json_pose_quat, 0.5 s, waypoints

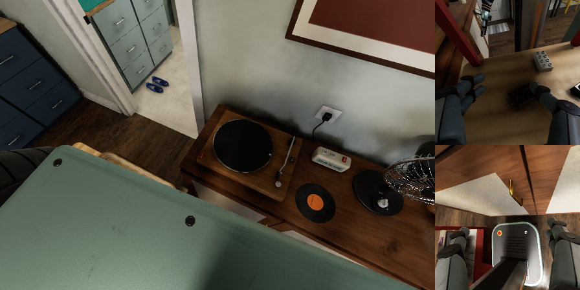R 170 -174 726, 48 34 -81, 0 -92 -39, 126, tips 0 -75 146, 12 74 147, -12 74 147. L 92 393 908, -13 -78 -61, -95 28 -15, 76, tips 0 47 146, 12 -46 147, -12 -46 147. Base. Camera 110 26 1630, 44 17 -88, 37 -93 0
{"right": {"position": [0.170, -0.174, 0.726], "rotation": [0.190, -0.950, 0.051, -0.243], "gripper": 0.126, "thumb": [0.000, -0.075, 0.146], "index": [0.012, 0.074, 0.147], "middle": [-0.012, 0.074, 0.147]}, "left": {"position": [0.092, 0.393, 0.908], "rotation": [0.310, 0.511, -0.737, 0.316], "gripper": 0.076, "thumb": [0.000, 0.047, 0.146], "index": [0.012, -0.046, 0.147], "middle": [-0.012, -0.046, 0.147]}, "base": [0.000, 0.000, 0.000]}

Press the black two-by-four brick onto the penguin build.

{"right": {"position": [0.169, -0.175, 0.726]}, "left": {"position": [0.104, 0.389, 0.892], "gripper": 0.075, "thumb": [0.000, 0.047, 0.145], "middle": [-0.012, -0.045, 0.146]}}
